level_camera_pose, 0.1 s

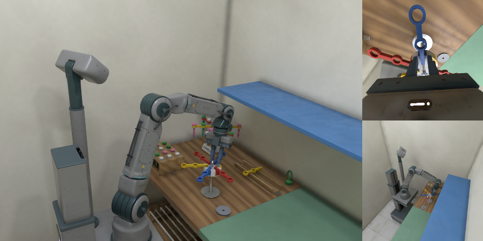R 177 781 1343, -12 97 -22, 88 0 -48, 23. Base. Camera 934, 1 40 92, 100 -3 0
R544695586488597478588500452023 B500500500

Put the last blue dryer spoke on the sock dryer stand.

hold
